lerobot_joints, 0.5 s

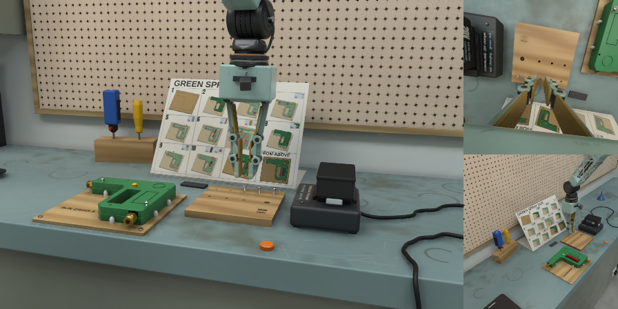R joints 12 52 88 1 42 -12, 883 -175 78, -2 1 -100, 0 100 1, 20. Torso joints 164. Camera -65 -394 349, 94 25 -24, 26 -97 1
{"j1.pos": 11.7, "j2.pos": 52.4, "j3.pos": 87.5, "j4.pos": 0.7, "j5.pos": 41.5, "j6.pos": -12.3, "grip.pos": 11, "t1.pos": 163.5}

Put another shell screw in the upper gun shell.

{"j1.pos": 11.6, "j2.pos": 52.5, "j3.pos": 88.6, "j4.pos": 0.1, "j5.pos": 39.0, "j6.pos": -11.6, "grip.pos": 11, "t1.pos": 163.6}
